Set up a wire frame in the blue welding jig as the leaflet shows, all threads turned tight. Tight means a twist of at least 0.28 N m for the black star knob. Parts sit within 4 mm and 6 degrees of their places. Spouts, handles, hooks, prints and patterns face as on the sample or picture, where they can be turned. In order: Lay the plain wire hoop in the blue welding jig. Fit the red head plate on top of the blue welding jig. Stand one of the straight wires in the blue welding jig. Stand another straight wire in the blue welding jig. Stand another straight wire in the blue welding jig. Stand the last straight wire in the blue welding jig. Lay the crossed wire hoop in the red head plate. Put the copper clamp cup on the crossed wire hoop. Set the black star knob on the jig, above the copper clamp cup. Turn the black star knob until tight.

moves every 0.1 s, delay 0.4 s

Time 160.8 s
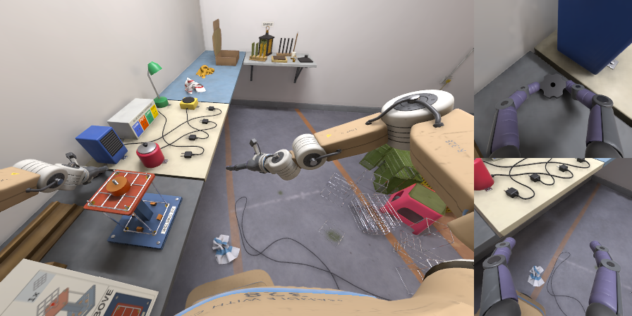C546 R510621360455561565582500557126t500428646i500571647e591545315 L350636356456568559581500559038t500526646i500472646e387556267

Lt500486495i500522493
Lt500481492i500529488
Li500528489
Lt500481493i500528489
hold
hold
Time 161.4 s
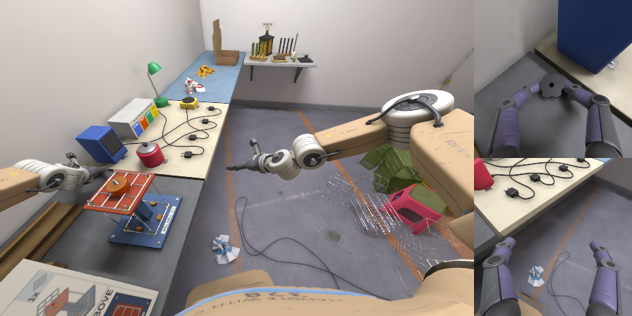C546 R510621360455561565582500557126t500428646i500571647e591545315 L350636356457568559581500559030t500522646i500475646e387556267

hold
hold
L501497498
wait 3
L502493498
L503487497
L506478495500502500500
L510469492500504500500
L516461488500507500500
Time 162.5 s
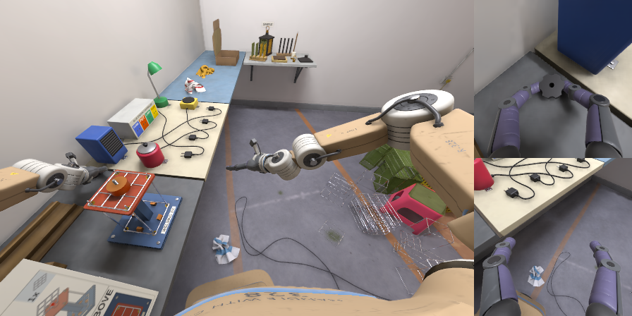C546 R510621360455561565582500557126t500428646i500571647e591545315 L350636355457568559581500559029t500521645i500476646e387556267

L521456484500509500500e480466479
L525453482500511500500e482464476
L526452482500511499500e484470474
L526452483499511499500e487475474
L526453483499511500500e491476477
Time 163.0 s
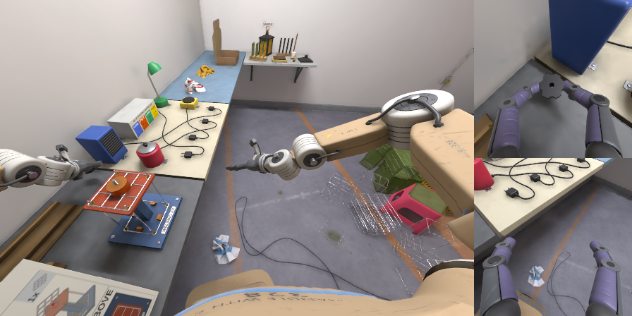C546 R510621360455561565582500557126t500428646i500571647e591545315 L355621352461568562585500553029t500521645i500476646e379545261

L526451483500512500500
L527452482499512500500
L528453482499512500500
L529455481499512500500
L533460478500514499500
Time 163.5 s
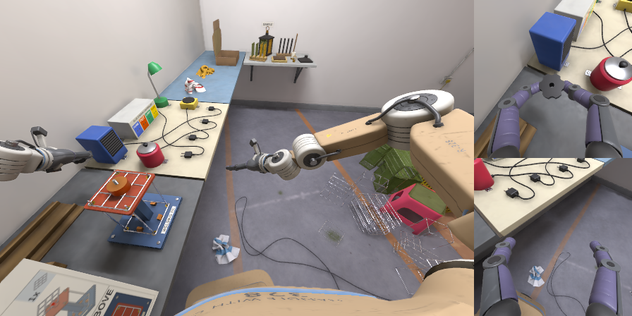C546 R510621360455561565582500557126t500428646i500571647e591545315 L369597343474568569594500535029t500521645i500476646e370529247

L537467476500516499500
L541478474499518500500
L544486472499519500500
L545493471500519500500
L545497471500520500500
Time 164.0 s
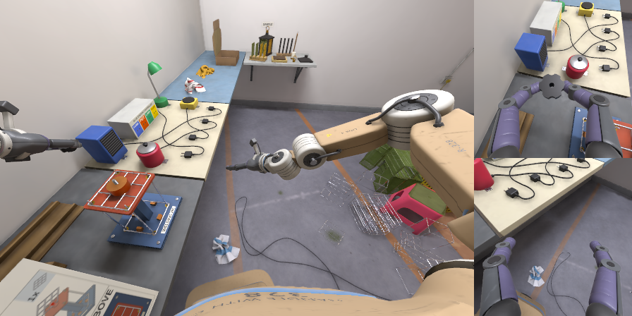C546 R510620360455561565582500557126t500428646i500571647e591545315 L384575333491568573599500513029t500521645i500476646e367521234

L545501471499520499500e497503489
L543502473499519499500
L538505476499517499500
L533509479499515500500
L522509485500510500500
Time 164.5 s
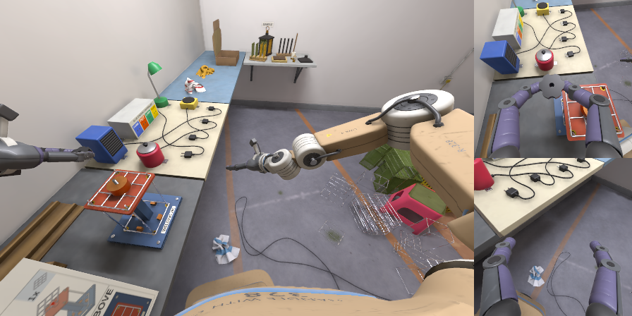C546 R510620361455561565582500557126t500428646i500571647e591545315 L409571317518568571597501475029t500521645i500476646e364522224

L513506492500506499500
L507503496
L503500498
hold
hold
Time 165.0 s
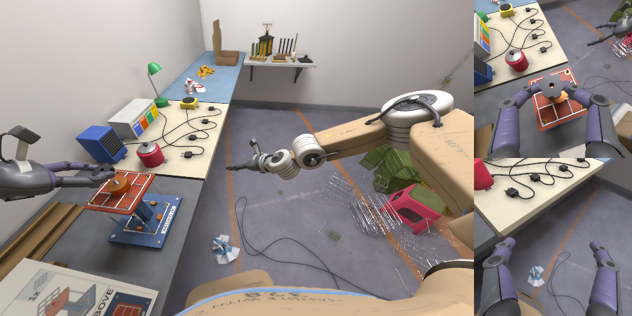C546 R510621361455561565582500557126t500428646i500571647e591545315 L423575308532568566590501456029t500521645i500476646e363524222

hold
hold
L501499500
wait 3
L501499499
L502501499
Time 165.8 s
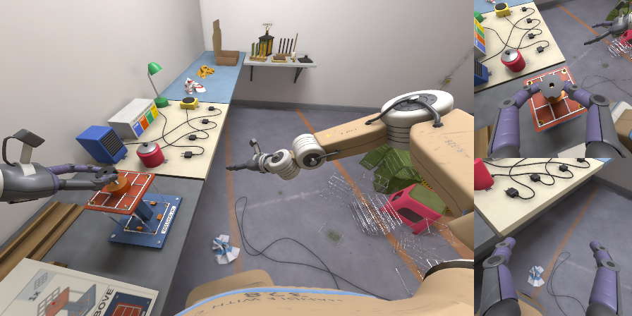C546 R510621361455561565582500557126t500428646i500571647e591545315 L424576308534568565589499455029t500521645i500476646e363525223

L503503498
L503504498
L501504499
L501504499
L501504499
L501505499
L501505499
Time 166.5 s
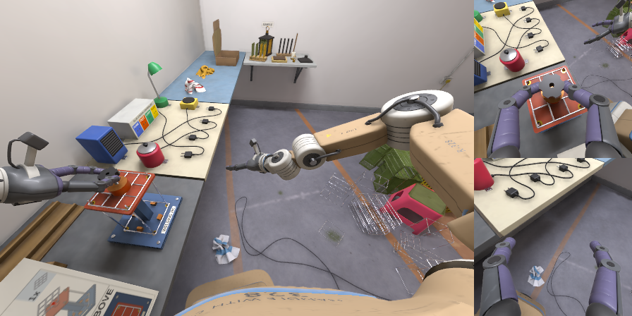C546 R510621361455561565582500557126t500428646i500571647e591545315 L425578308534568565589500454029t500521645i500476646e363526223

L501504499
L501503499
L501503499
L501498499
hold
